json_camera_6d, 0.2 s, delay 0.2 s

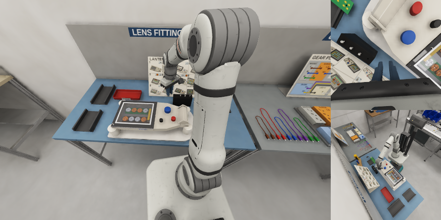R 27 -113 723, 0 62 78, -74 52 -42, 16. Base. Head -8 51. Camera 641, 0 -63 -78
{"arm": {"position": [0.027, -0.113, 0.723], "rotation": [0.669, 0.582, -0.462, -0.743, 0.523, -0.417], "gripper": 0.016}, "base": [0.000, 0.000, 0.000], "head": [-0.141, 0.890]}

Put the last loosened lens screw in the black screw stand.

{"arm": {"position": [-0.072, -0.067, 0.684], "rotation": [0.669, 0.581, -0.462, -0.743, 0.520, -0.422], "gripper": 0.016}, "base": [0.000, 0.000, 0.000], "head": [-0.140, 0.889]}
